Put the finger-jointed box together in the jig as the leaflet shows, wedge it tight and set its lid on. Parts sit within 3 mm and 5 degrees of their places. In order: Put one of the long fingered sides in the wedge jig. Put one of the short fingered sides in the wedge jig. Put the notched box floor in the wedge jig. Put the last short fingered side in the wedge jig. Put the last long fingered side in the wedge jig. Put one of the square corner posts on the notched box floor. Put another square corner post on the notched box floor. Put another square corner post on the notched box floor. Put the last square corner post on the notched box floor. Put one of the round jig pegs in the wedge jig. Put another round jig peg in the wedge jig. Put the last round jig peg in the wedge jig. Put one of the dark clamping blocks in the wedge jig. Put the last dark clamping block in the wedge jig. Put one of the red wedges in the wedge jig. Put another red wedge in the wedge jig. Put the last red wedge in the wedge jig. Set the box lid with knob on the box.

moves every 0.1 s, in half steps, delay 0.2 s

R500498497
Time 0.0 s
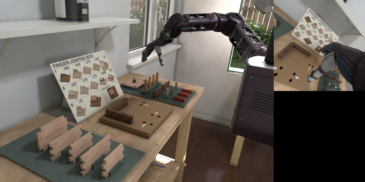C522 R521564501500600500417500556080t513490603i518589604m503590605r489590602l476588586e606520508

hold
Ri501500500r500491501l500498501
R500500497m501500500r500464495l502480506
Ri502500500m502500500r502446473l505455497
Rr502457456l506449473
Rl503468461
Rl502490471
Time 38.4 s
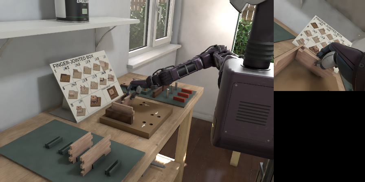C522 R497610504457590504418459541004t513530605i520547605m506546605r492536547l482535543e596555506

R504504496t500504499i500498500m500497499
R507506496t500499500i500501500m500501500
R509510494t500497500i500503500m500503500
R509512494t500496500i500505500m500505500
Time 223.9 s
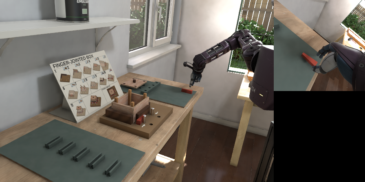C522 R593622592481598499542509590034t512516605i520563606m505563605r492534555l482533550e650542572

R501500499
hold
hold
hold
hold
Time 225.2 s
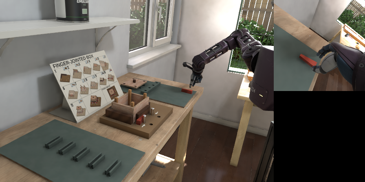C522 R594623592481598500547509588034t512516605i520563606m505563605r492534555l482533550e648542572

R500546497
R499542499
R499532499
hold
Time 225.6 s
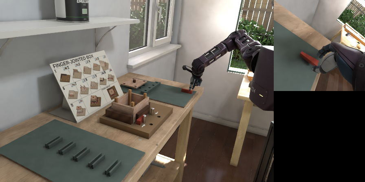C522 R594629592481598500547509588034t512516605i520563606m505563605r492534555l482533550e645544572

R500506497
hold
R500500497
hold
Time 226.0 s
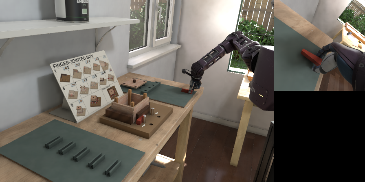C522 R594633592481598500547509588034t512516605i520563606m505563605r492534555l482533550e643546573

Rt500506500i500493500m500489500
hold
Rt500506500i500493500m500494500
Rt500505500i500494500m500497500
Rt500504500
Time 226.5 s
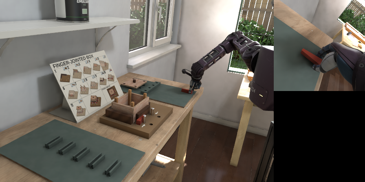C522 R594633592481598500547509588022t513521605i520557606m505553606r492534555l482533550e643546573

Rt500504500
Rt500503499i500497499m500497499
Rt500507498i500496498m500496498r500500498l501500498
R493492498t500506498
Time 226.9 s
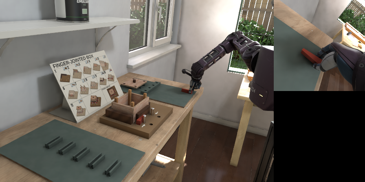C522 R594633592481598500547509588016t513524605i520552606m506553606r492534555l482533550e643546573

R482476501t501508498i500495499m499494498r500500497
R465454504l500500498
R446432505501498501500r500500498
R441428499501490501500i499496499m500496498r500500498l500500498e489492500
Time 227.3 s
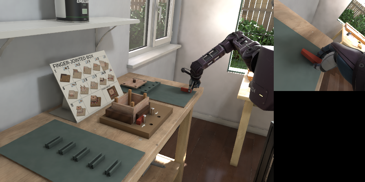C522 R591629593481598500547509588014t513524604i520551605m505551605r492534553l482533547e643546573

R448444489500480500500e489488500
R462466478500470500500t500508498r500500498l500501498e490482498
R471484470500462500500e499480499
R476492464500458500500e500482497
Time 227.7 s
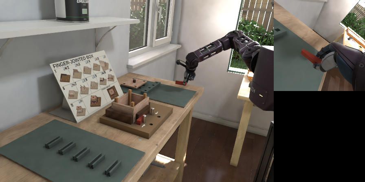C522 R580618592481598498536509593014t513524604i520551606m505551605r492534551l482533545e642544573

R478496463500458500500m500496499r499501499l500501499
R478496463500458500500
R479496464501458501500
R479496464500456500500
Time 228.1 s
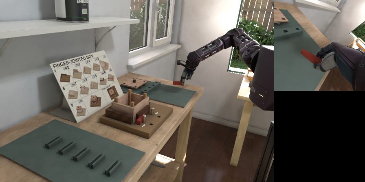C522 R577617586482598494513509599014t513524604i520551606m505552605r492534549l482535544e641541573

R481496463499458501500r500501499
R478494463499458501500
R478496463500458500500
R478496463500456500500
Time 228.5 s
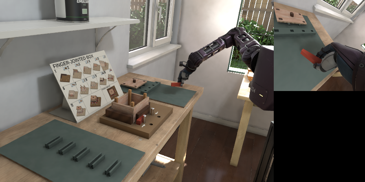C522 R572616578485598488481509598014t512524604i520551606m506552606r491535548l482535544e643540572

R478496463500458500500
R474496456500458500500
R465496442500458500500
R454498424499460501500
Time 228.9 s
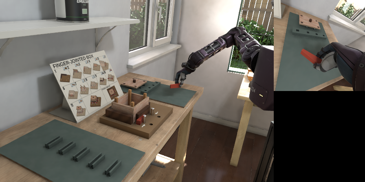C522 R568616571489598485453509588014t512524604i520551606m506552606r491535548l482535544e642540572

R443500410499464501500
R436502397500470500500
R435502396500476500500
R435502393500478500500
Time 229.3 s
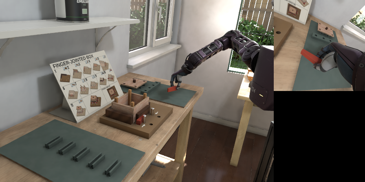C522 R558616555493598482433509574014t512524604i520551606m506552606r491535548l482535544e634548574

R436502394499480501500
R435502393499480501500e408578475
R435502393499480501500e403562466
R439506403501480501500e409542463
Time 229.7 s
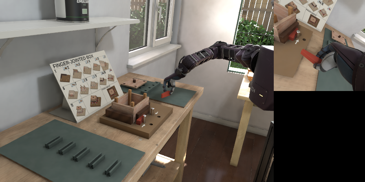C522 R546616534496598481424509564014t512524604i520551606m506552606r491535548l482535544e618565571

R447518417501484501500e421526465
R460528441500488500500e441512471
R474536467t502508498e466506483
R487530487e485504490
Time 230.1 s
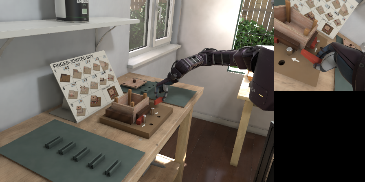C522 R535620518498598481417509555014t512524604i520551606m506552606r491535548l482535544e602571564

R497518497e493498496
Re500498500
hold
hold
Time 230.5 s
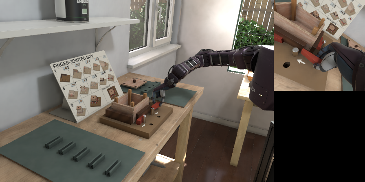C522 R533624517498598480416509554014t513524604i520551606m506551606r491535548l482535544e599571563

R497500497501496501500
R493504498501492504500
R492512497501492504500
R493516498500494503500
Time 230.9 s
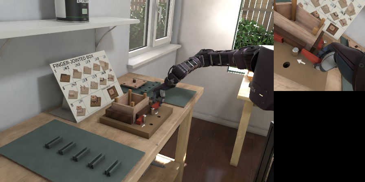C522 R532624517497598481415508552014t513524604i520551606m506551606r491535548l482535544e600572563

R496516499
R499512499
hold
hold
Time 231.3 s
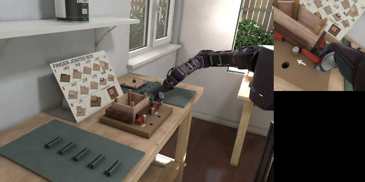C522 R531627517497598481414507550014t513524604i520551606m506551606r491535548l482535544e600573563

hold
Rt500508498
hold
R503498500
hold
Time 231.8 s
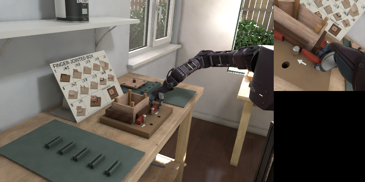C522 R531627517497598481414507550014t513524604i520551606m506551606r491535548l482535544e600573563

hold
hold
Rt500506499i499497499
Rt500502500i500499500m500499500
Rt500499500i500501500m500501500
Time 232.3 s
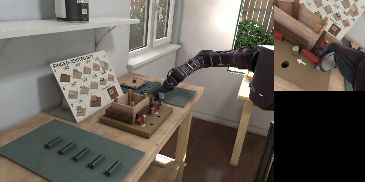C522 R531627517497598481414507550014t513524604i520551606m506551606r491535548l482535544e600573563

Rt500497500i500503500m500503500
Rt500495500i500505500m500505500
Rt500495500i500507500m500507500r500499503l500500501
Rt500499500m500505500r500499504l501498503
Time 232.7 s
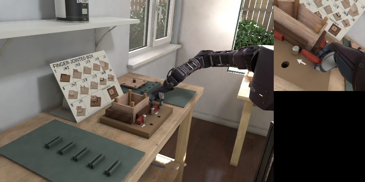C522 R531627517497598481414507550020t513521605i520554606m506554606r491535548l482535544e600573563

Ri500503500r500499503l500499503
R503500500
R510498510500500506500m500499500r500500502l500500501
R518498521497500511500l500500501
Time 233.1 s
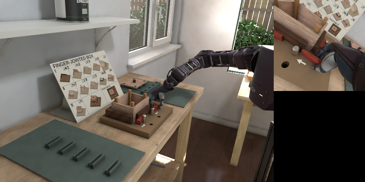C522 R531627517497598481414507550027t513519605i520559606m506559606r491534552l482534546e600573563

R529498527493500518500l500500501
R535498522488498522500r500500502l500500501
R532498508490496521500l500500501
R523500492491494517500l500500501
